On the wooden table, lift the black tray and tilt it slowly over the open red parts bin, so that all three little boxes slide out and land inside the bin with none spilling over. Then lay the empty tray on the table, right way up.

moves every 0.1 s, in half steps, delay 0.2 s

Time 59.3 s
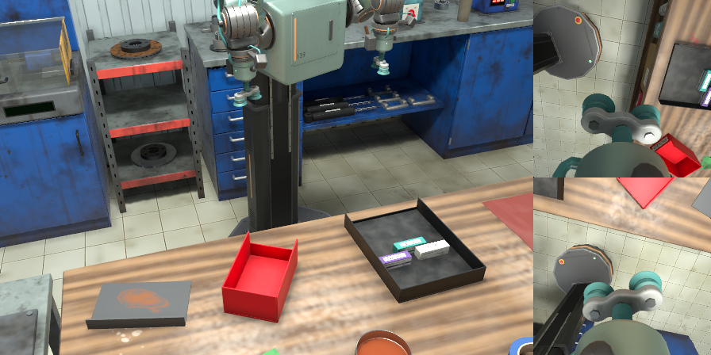C534 R483636536505600498428502431040e496551606 L574643593499600500519500402040e601565659

hold
R510506499500498500500 L504500504
R524516498498496500500 L511500511
R547532494496490500500 L526500524
R571548492494486497500 L541500538
R587558490494484497500 L550500549
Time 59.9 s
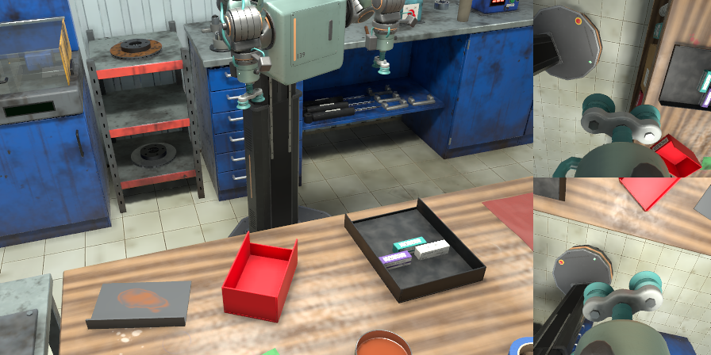C534 R488639535505600497430501428040e498552605 L576643596499600500519500402040e603564661

R591562490494482497500 L554500551
R589564490492480497500 L553500553
R585566490492480497500e554536479 L551500553
R583566489492480497500e554540477 L551498553
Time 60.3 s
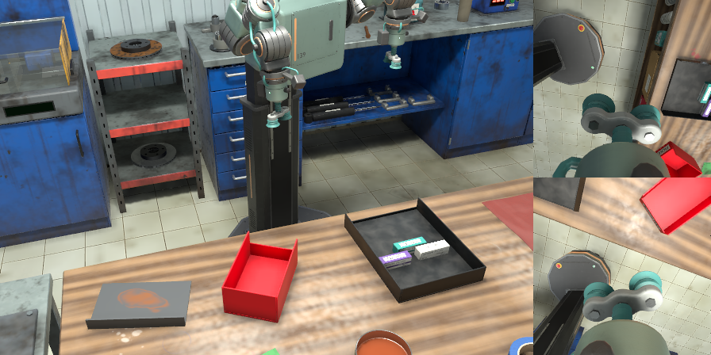C534 R507652533507600494440499420040e508557601 L587643606499600499519500402040e613562671

R585568490492478497500e552542479 L551498553
R583568489490478495500e548544478 L554500551
R581570489490478495500e542544478 L552500551
R577570489490476497500e527540472 L552500551
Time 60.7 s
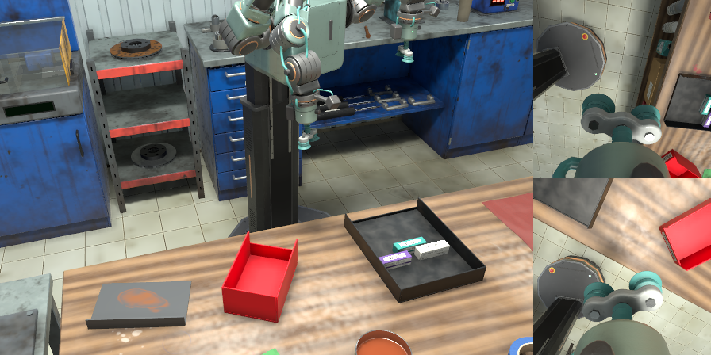C534 R524666530509599489453495412040e519566596 L598643617499600499519500402040e622561682

R577572489490474497500 L548500548
R575574491490474495500 L539500540
R571578490488474495500 L528500529
R567580490488472497500e525556470 L517500516
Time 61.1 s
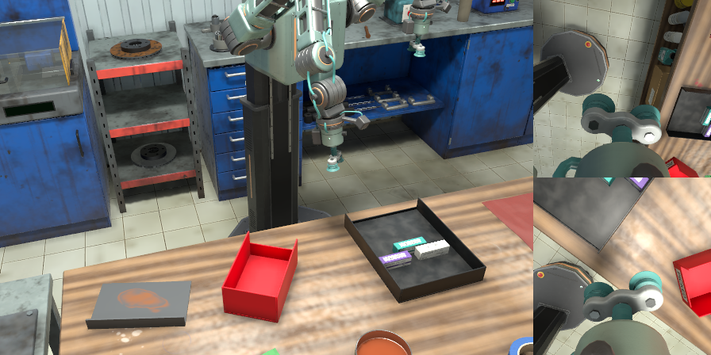C534 R541682528514598485470490405040e526576590 L607643627499600499519499402040e628562693

R563580492488470497500
R557584491488470495500
R551588493488470495500
R543592494490476497500
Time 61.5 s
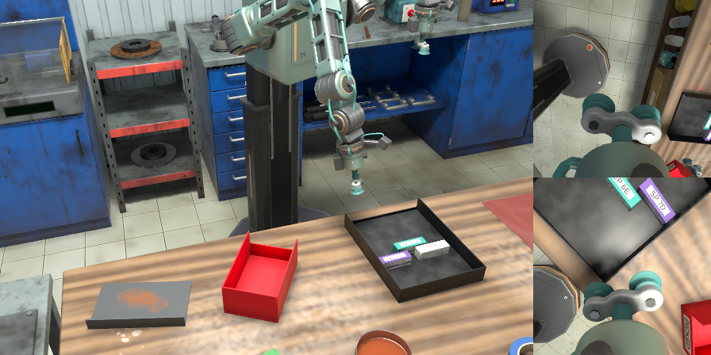C534 R556701526520596481492482402040e532590584 L610643629499600500519500402040e629562695

R533592495492484497500
R520576498494492497500
R508552499e513548491
R500528498
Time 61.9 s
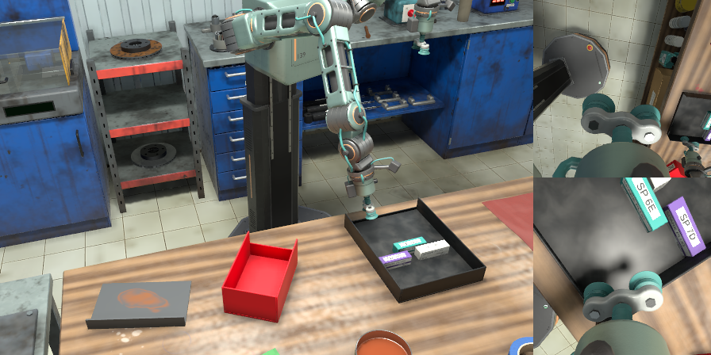C534 R562717525523595479502478402040e536605579 L610643629499600500519500402040e629562695

R498510500
R500502500500500500500
hold
hold
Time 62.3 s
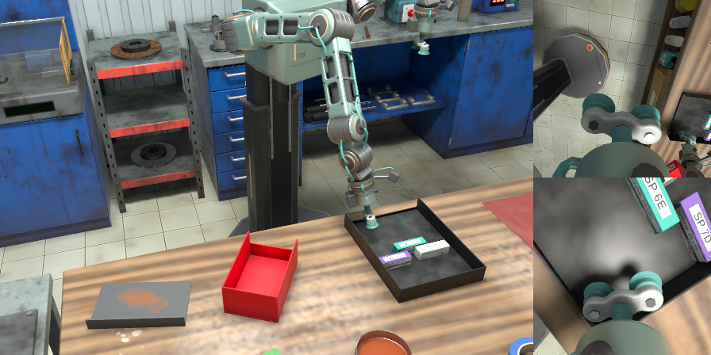C534 R562721525524595479502478403040e537609579 L610643629499600500519500402040e629562695

R494508497
R488524497
R488538497
R492544497
R496540498
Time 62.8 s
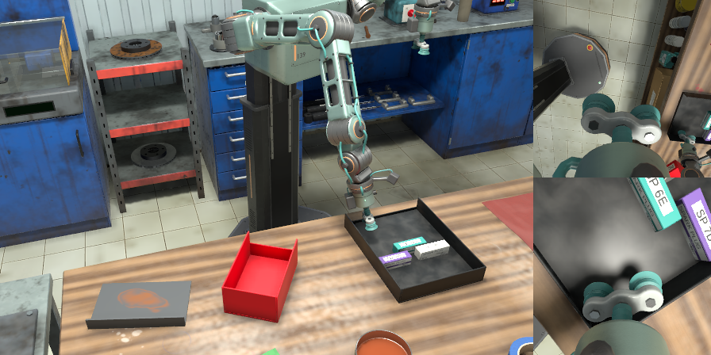C534 R561725524524595479502478403040e536612577 L610643629499600500519500402040e629562695

R500532498
R502524500
R502522498500500500460
R502518498
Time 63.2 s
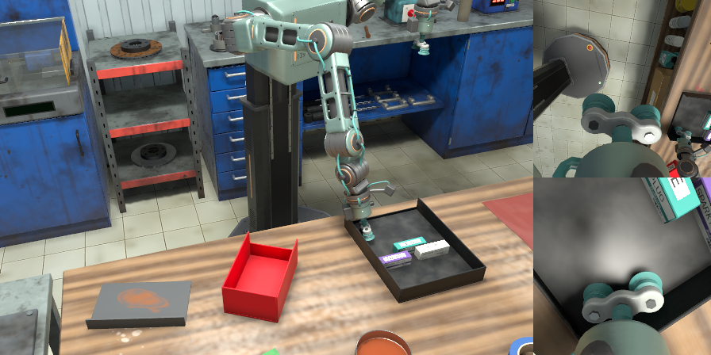C534 R560732523524595479503478403040e536618575 L610643629499600500519500402040e629562695

R500512498
hold
hold
hold
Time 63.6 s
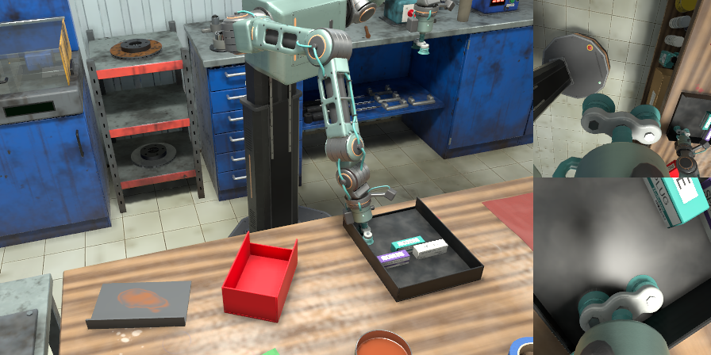C534 R561734523523595479503478402000e536620575 L610643629499600500519500402040e629562695

R500498500
R500488500
R500466498
R500446498e503456512
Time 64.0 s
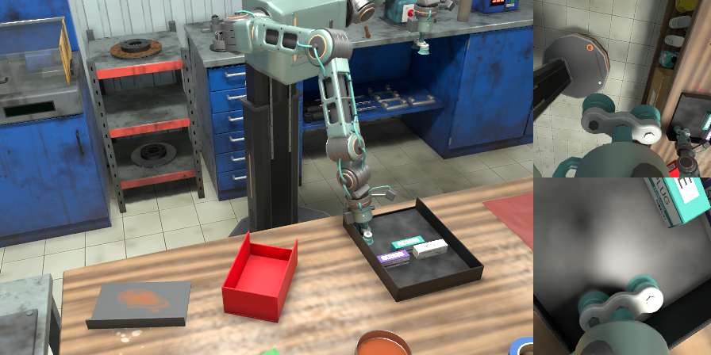C534 R561734524522595479503478402000e536619575 L610643629499600500519500402040e629562695

R500426500
R500414502
R500412500
R500420500
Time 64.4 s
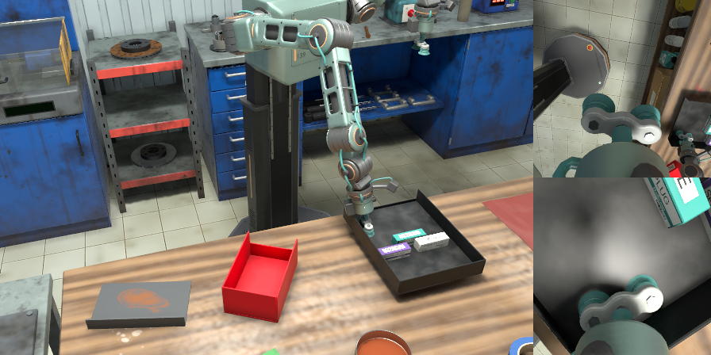C534 R561723523521596481503480402000e536608578 L610643629499600500519500402040e629562695

R500438500
R500458500
R500480500
R500492498
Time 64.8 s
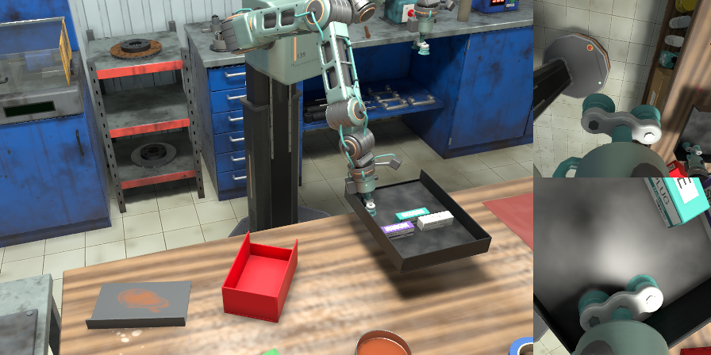C534 R560708524521596481503480402000e534598581 L610643629499600500519500402040e629562695

hold
R500498498495500493500
R500496500493500491500
hold
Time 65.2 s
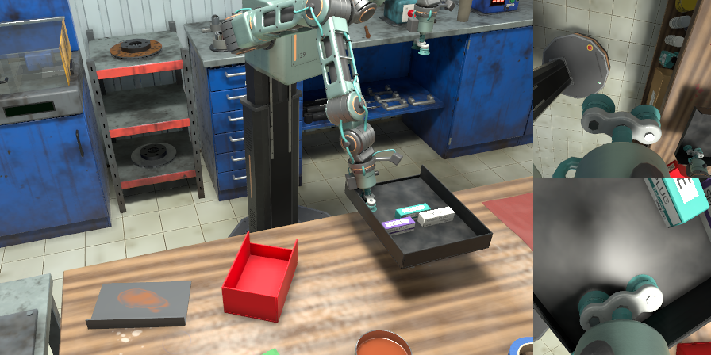C534 R560707524521596481503480402000e534597582 L610643629499600500519500402040e629562695

hold
R490498495495500493500e500504498
R477498486
R456496472495502493500
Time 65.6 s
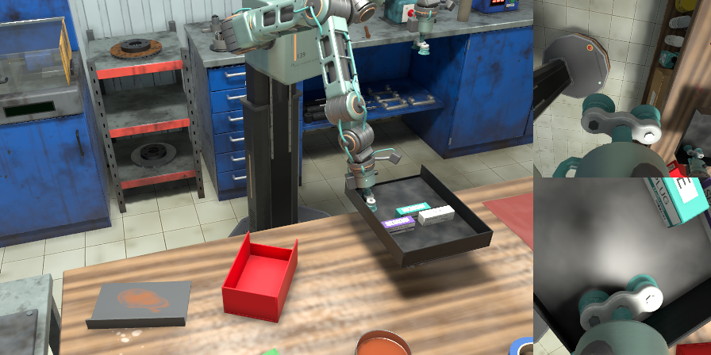C534 R560707524523595480503479402000e534597582 L610643629499600500519500402040e629562695

R437494460495504493500
R418494448495504493500
R409494444497506494500
R405494439496506496500e448508457
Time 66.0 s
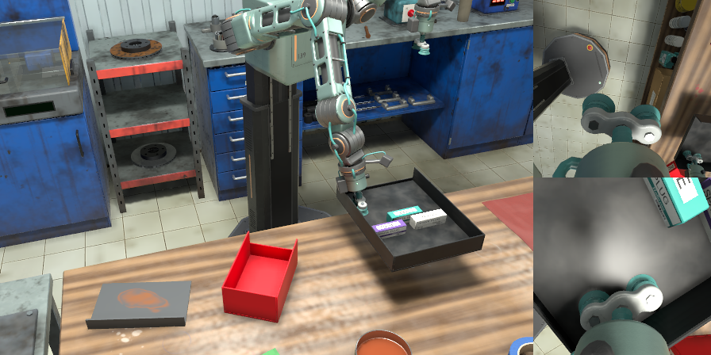C534 R548706516523595478501478403000e528597576 L610643629499600500519500402040e629562695

R407494441494506495500e449512459
R407494441494506495500e443510461
R407494441494506495500e435514458
R405496441494504495500e431516460
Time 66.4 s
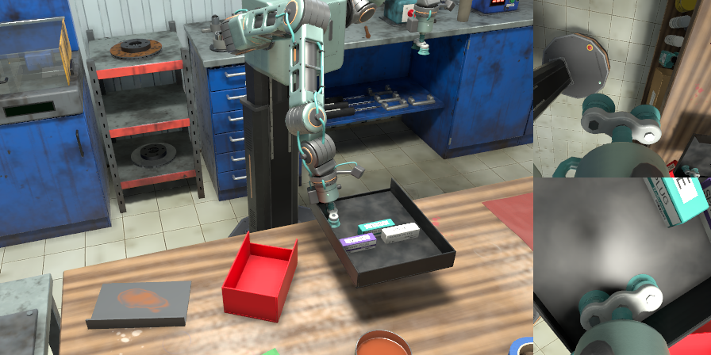C534 R531706505522595478498478402000e516599567 L610643629499600500519500402040e629562695

R405496439493504493500e429518461
R405496441495506493500e427520465
R407496441494506495500e427526467
R407496441494506495500e422528471
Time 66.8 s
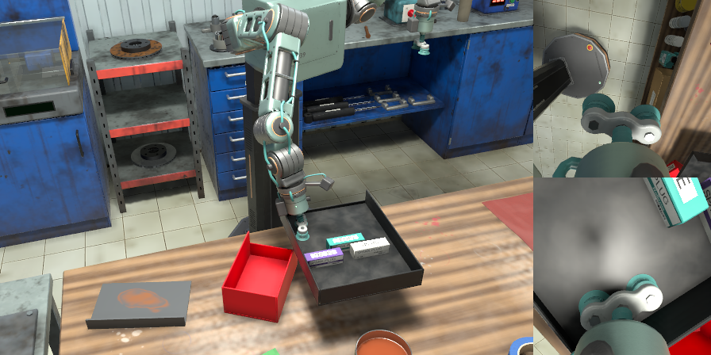C534 R511705493522595477495478403000e502604559 L610643629499600500519500402040e629562695

R407496441e418534473
R405496441494506495500e416542474
R405496441492506495500e414548478
R407494439490506495500e409554484
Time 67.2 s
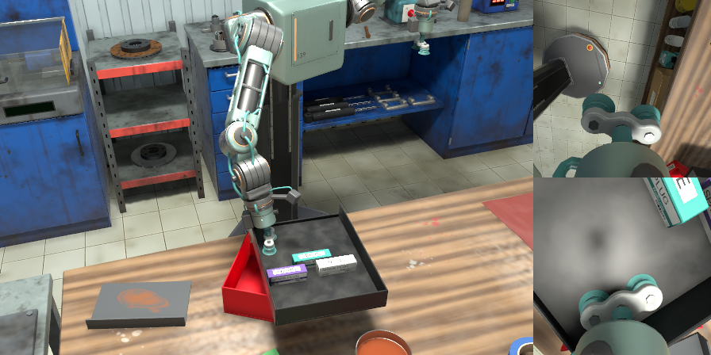C534 R491705480521595477492478403000e486612553 L610643629499600500519500402040e629562695

R411490438490504497500e411566490
R416482434486504501500e416572496 Le502500498
R428474433482502502500e427570504
R449470441480502504500e457552504 Le498508502
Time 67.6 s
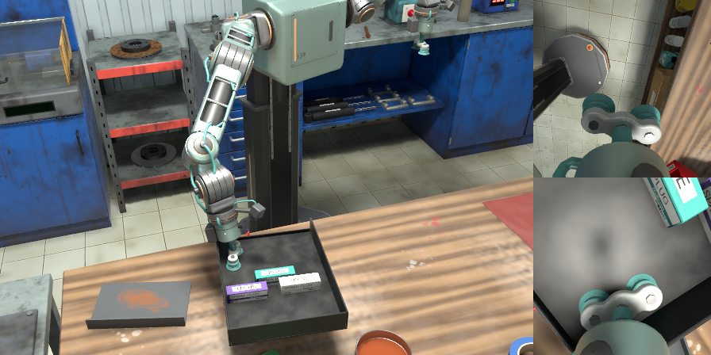C534 R472704468519595475488477403000e468626551 L610642629499600500519500402040e629561695

R474464451477500506500e484518503
R494464459475498506500e506494499
R501470466477498506500e516488497 Le502500498
R503466468477498506500e516480495
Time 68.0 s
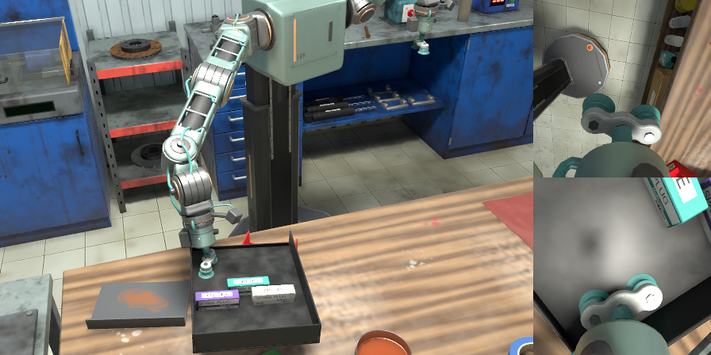C534 R462699457512593464489465407000e463633552 L609643629499600500519500402040e629563696

R503470470479496506500e518476498
R503474472479496506500e524478498
R503472472479496506500e528474499
R504474474479496506500e530468499
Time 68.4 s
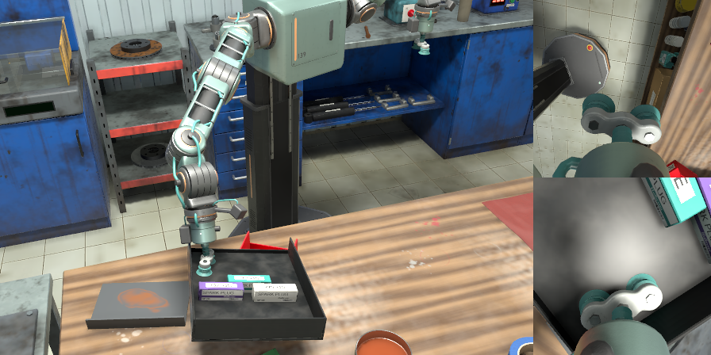C534 R463692452506588453494453412000e467630551 L610643629499600500519500402040e629562695

R504476476479496506500e534464499 Le502502502
R504478476480494504500e542460502
R502482478482494504500e544460502
R500480478482494504500e552448503
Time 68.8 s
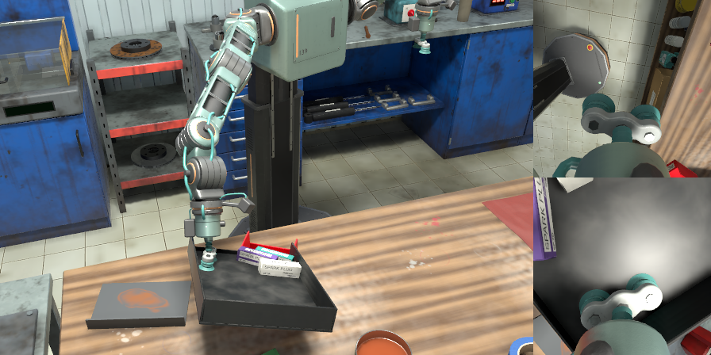C534 R465686448500581442500442419000e473626551 L611643630499600500519500402040e628562693

R498490478482494502500e558444505
R498492476482492502500e566438508
R498496474482492502500e576432509
R501500470482492500500e585428512
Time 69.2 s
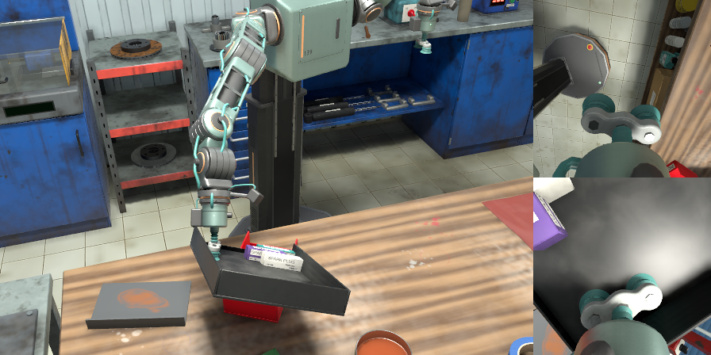C534 R468679448497573432508432427000e476624551 L612643631498600499519500402040e625561689

R516486455480486498500e591422516
R531476445476482496500e597418517
R546464432470476495500e603414517
R561452421468474495500e609410520
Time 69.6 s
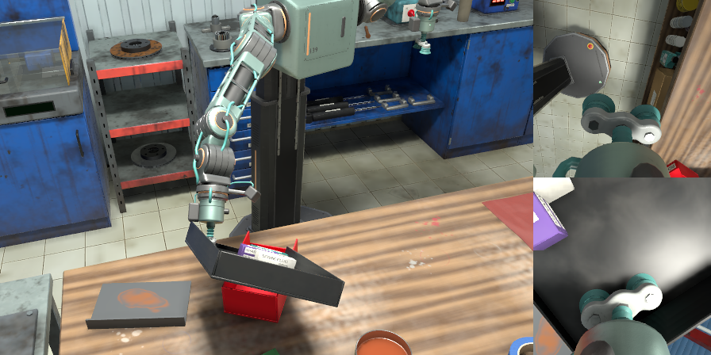C534 R463681453493569428511428431000e476625551 L611643631498600499519500402040e622560685

R568444418466472493500e606408522
R569440420465474491500e604406521
R569440424465474491500e601408521
R567444428467474489500e594412523
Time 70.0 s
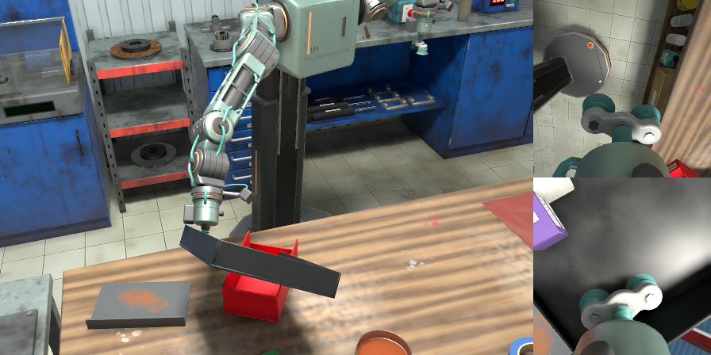C534 R462682452497561421515422440000e477625551 L609643630498600500519500402040e621560684

R566452432467474487500e587420518
R566458436467474485500e583422517
R562464439469476485500e577426513
R557466443475478486500e573426513
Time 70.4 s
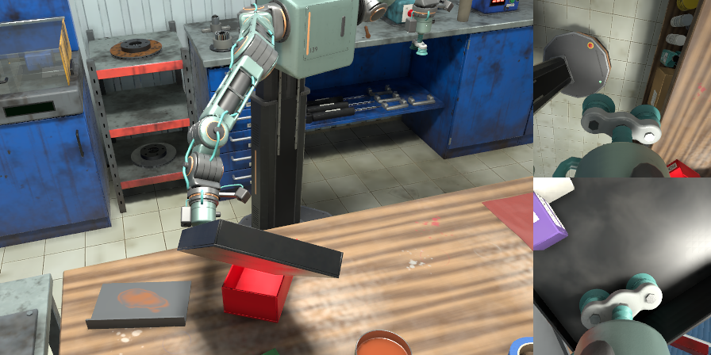C534 R462680450504549413515414452000e477626551 L608643630499600500519500402040e622560684

R555464447479480488500e575424515
Re577422513
hold
R545470470
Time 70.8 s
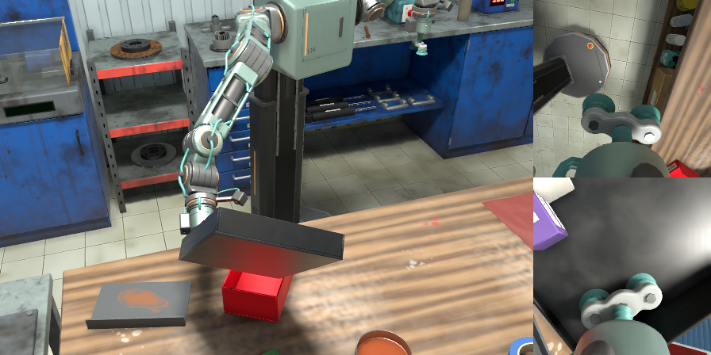C534 R464680446513540409512409461000e476627551 L608643629499600500519500402040e623561686

hold
hold
R511492507495498493500
R511490511493496493500
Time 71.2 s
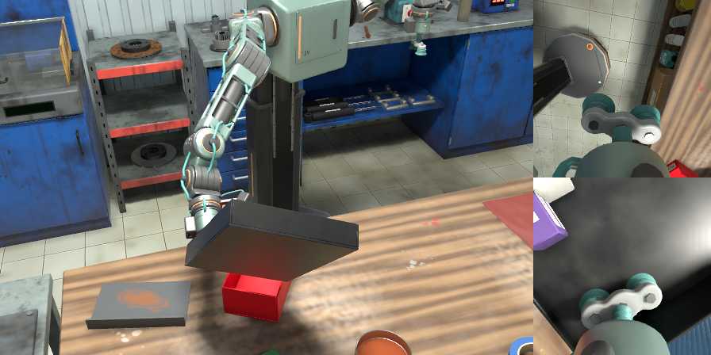C534 R468678441517537409513407465000e482622552 L607643627500600500519500402040e627561691

R509494515489494491500
R504498518487494487500
R496504518485494485500
R489510515485492485500
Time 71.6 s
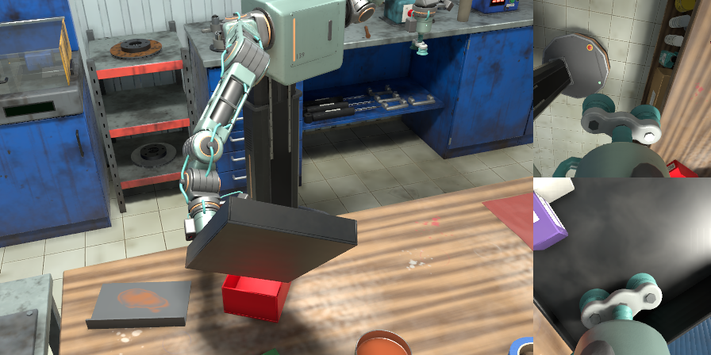C534 R469678443520532407511405470000e484619552 L609643629499600500519500402040e629562695

R483516513485492485500
R479518510485494485500
R481520508485494485500
R485516509485494485500
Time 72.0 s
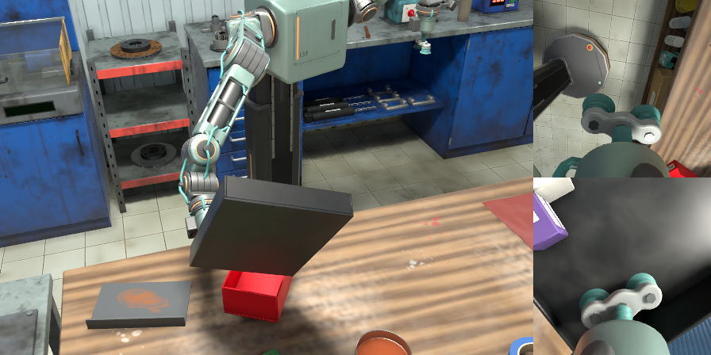C534 R468678447526520406504402480000e479623551 L611643630499600499519500402040e628562694

R493508509485494487500
R499502512483494488500
R505496514483494490500
R503496514483496490500
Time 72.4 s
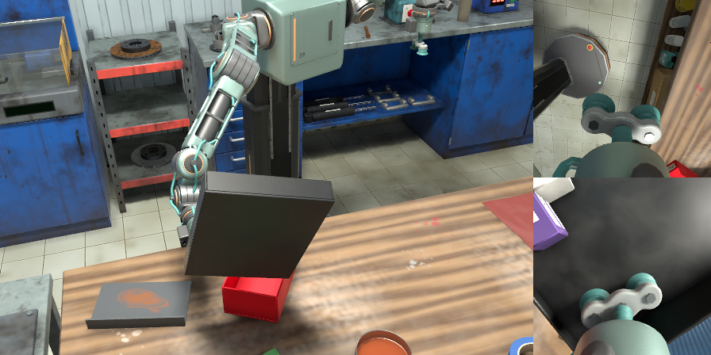C534 R464682448529509405496401489000e477626551 L608642628500600500519500402040e629562695

R495502510485496491500
R490508505485496489500
R490506505485494489500
R495504510483494490500
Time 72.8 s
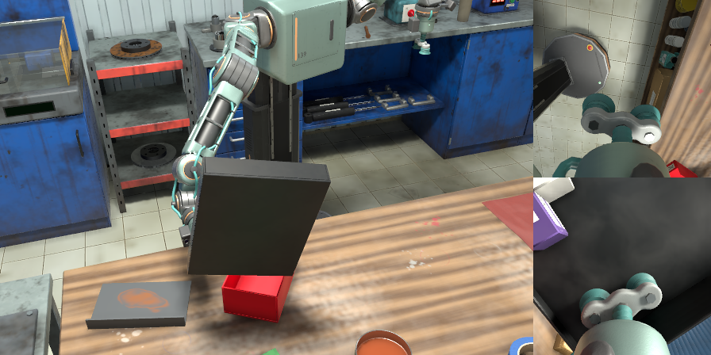C534 R465682451532497405492400500000e475631551 L610643629499600500519500402040e629562695

R499498512482496494500
R499498512482496494500
R497498510483496492500
R495500508483496492500
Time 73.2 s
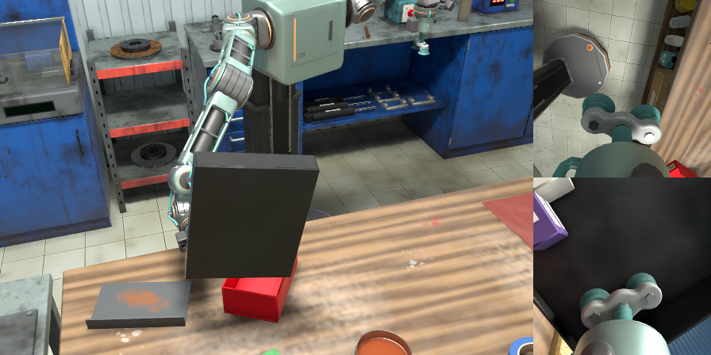C534 R464683453533485407488401511000e473636551 L610643629499600500519500402040e629562695

R495500510482496494500
R499498510482494494500
R499500512484494495500
R499500512482496494500
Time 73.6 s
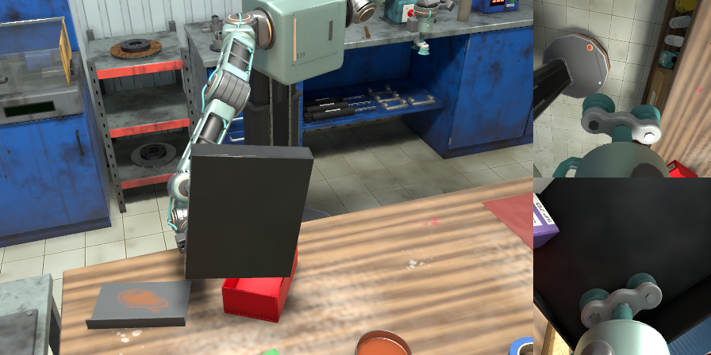C534 R463684454535474410484404522000e471641552 L609643629499600500519500402040e629562695

R497500510482496496500
R495500510484496497500
R497498508486496497500
R499498506490498497500
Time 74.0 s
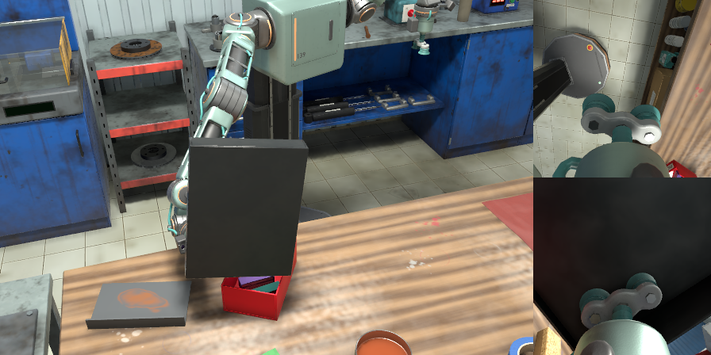C534 R463684456536463414482407533000e468647553 L610643629499600500519500402040e629562695

R502496504
R502496502496498500500
hold
hold
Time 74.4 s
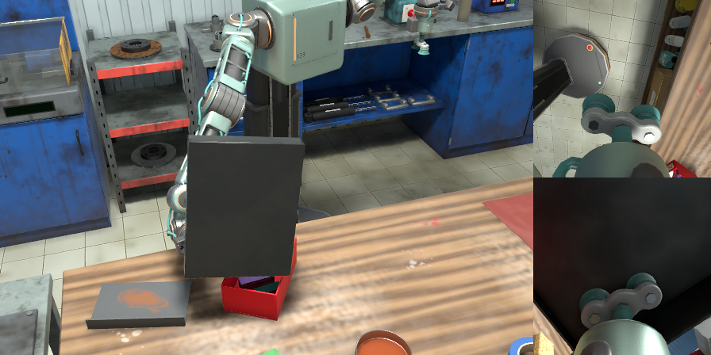C534 R463683458536459416481409537000e468648553 L610643629499600500519500402040e629562695

R506498505504498498500
R513496509510498501500
R527492516518498502500
R536488523526498504500
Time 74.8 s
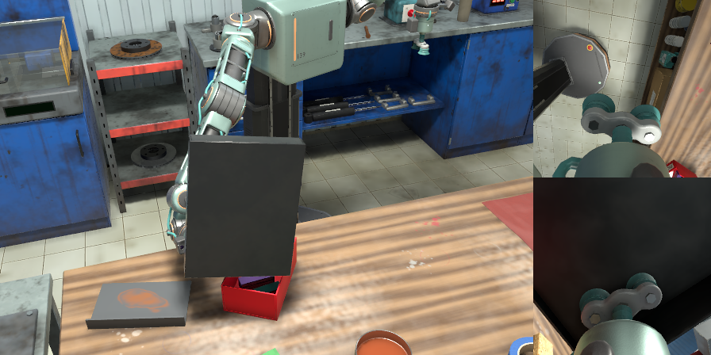C534 R463684458536461416481408535000e470645552 L609643629499600500519500402040e629562695

R547488530532498505500
R553492533534498505500
R559498535534498503500
R561502540534498503500e585440518
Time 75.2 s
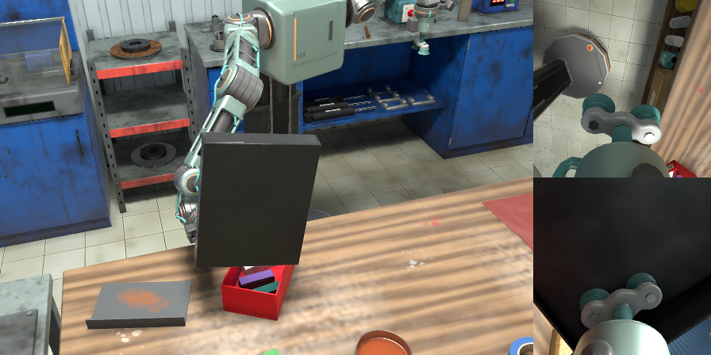C534 R472682464537484409486402512000e485630551 L610643629499600500519500402040e629562695

R565504542534498505500e582444523 Le500500500
R568506544534498505500e570448528
R568512546534498503500e561452532
R570510544534496503500e557446533
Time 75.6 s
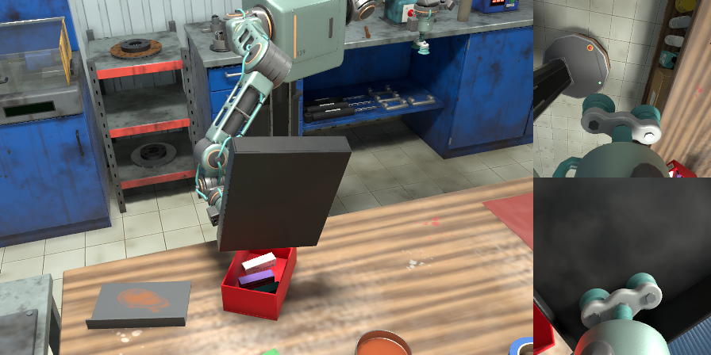C534 R484683472537507407490401489000e502618556 L610643629499600500519500402040e630562695

R572518547534496503500e551450535
R574520547532498503500e549450539
R576522547532498503500e547458538
R576522547532498503500e547462538
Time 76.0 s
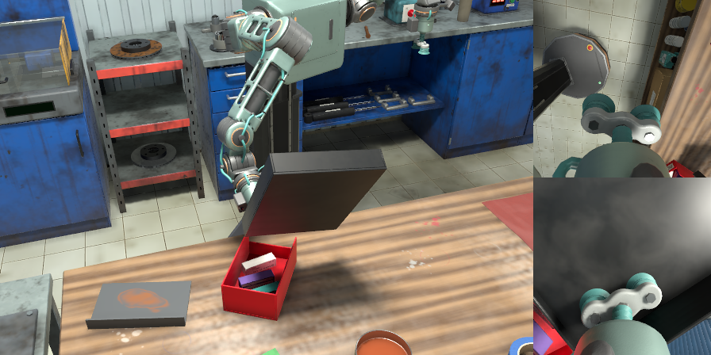C534 R498686482535532412494407463000e513606563 L610643629499600500519500402040e629562695

R574524549532498501500e545470538
R574528549532498501500e543478538
R574530549532498503500
R572530549532498503500
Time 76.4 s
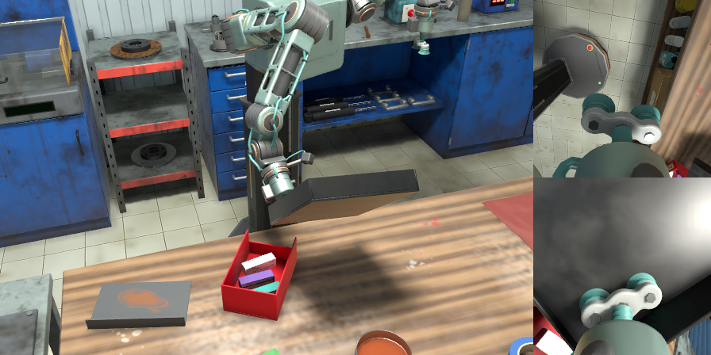C534 R514691492533555423497419441000e523599572 L610643629499600500519500402040e629562695

R570532548532498503500
R570534546532498501500e530500525
R568534544532498501500
R566536544532498501500
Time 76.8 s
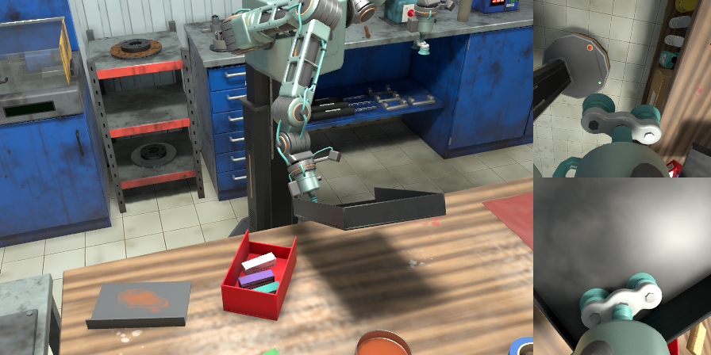C534 R529697503529574440501437423000e531597578 L610643629499600500519500402040e629562695

R566540544530498501500
R566544546530500501500
R566550546528500501500
R566554546524500500500e516538497
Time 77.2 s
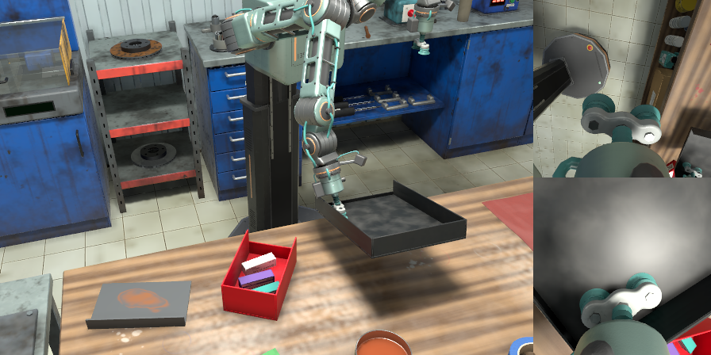C534 R543706512526588460503458409000e535600581 L610643629499600500519500402040e629562695

R559558541518498500500e518546498
R547556532512498497500e507540491
R532552523e495532484
R521548514
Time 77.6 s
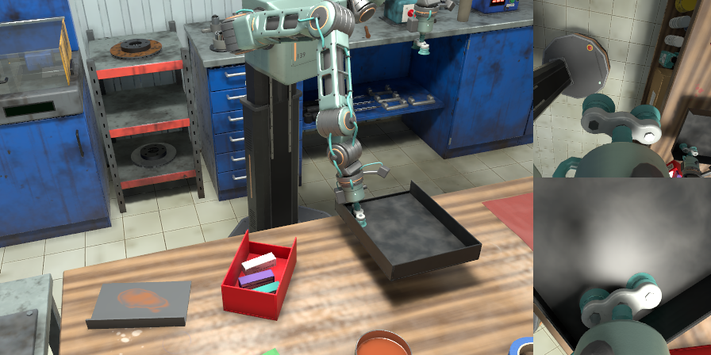C534 R557719522522595479504477403000e538609580 L610643629499600500519500402040e629562695

R511542509498500496500
R504534504
R500528500
R500524500
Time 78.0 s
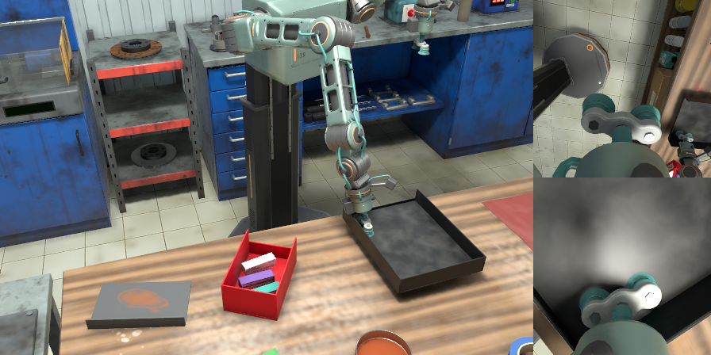C534 R560729524522595480504479402000e537616578 L610643629499600500519500402040e629562695

R500518500
R500514500497500494500
R500506500497502494500
hold
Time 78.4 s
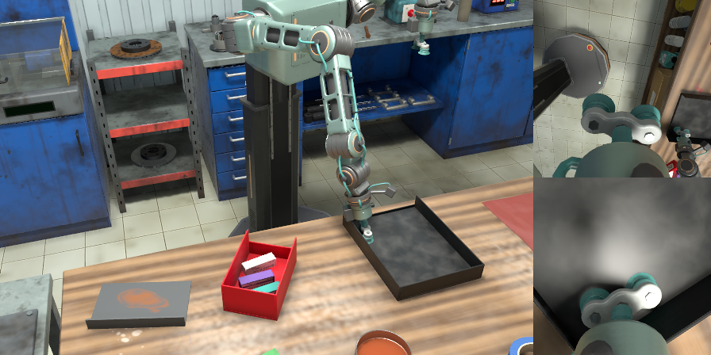C534 R560733524523595480504478402000e537619576 L610643629499600500519500402040e629562695

R500502500
hold
R500504500500500498530
hold
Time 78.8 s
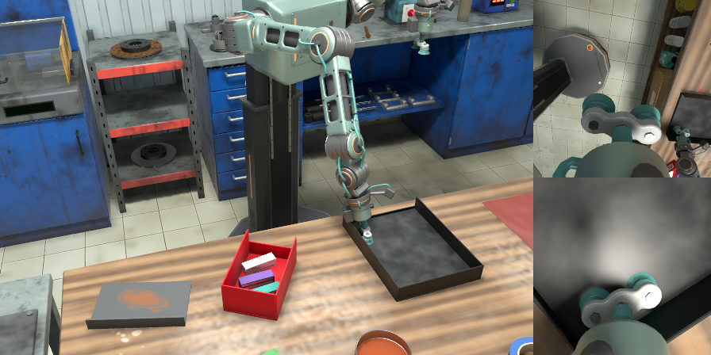C534 R560733524523595479503478403000e537619576 L610643629499600500519500402040e629562695

hold
hold
R500498498
R500486500
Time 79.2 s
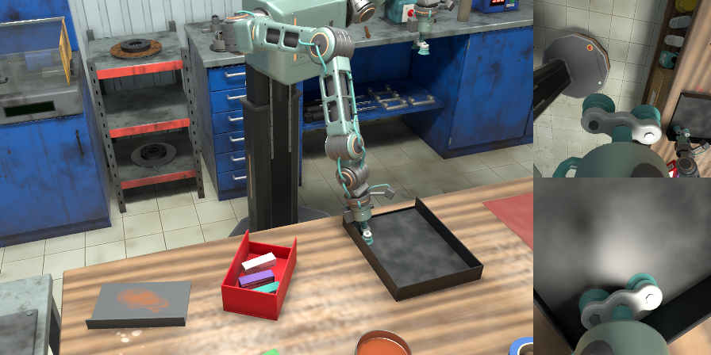C534 R560734524523595479503478402040e537620576 L610643629499600500519500402040e629562695

R500470500498500498500
R498444502492500495500e508450521
R495418506487500491500
R493408509481500486500e495414528
